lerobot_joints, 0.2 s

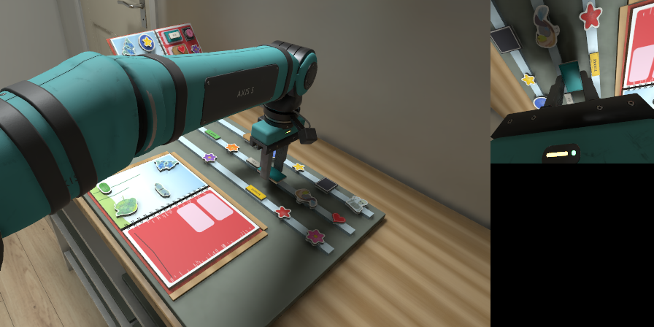R joints -8 18 80 0 81 -77, 836 113 64, 0 0 -100, -100 8 0, 32. Camera 345 -199 492, 64 50 -59, 66 -74 9
{"j1.pos": -8.4, "j2.pos": 18.3, "j3.pos": 80.3, "j4.pos": -0.2, "j5.pos": 81.2, "j6.pos": -76.8, "grip.pos": 29}

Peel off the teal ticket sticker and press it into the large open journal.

{"j1.pos": -10.2, "j2.pos": 12.6, "j3.pos": 87.6, "j4.pos": -0.1, "j5.pos": 79.6, "j6.pos": -75.1, "grip.pos": 0}
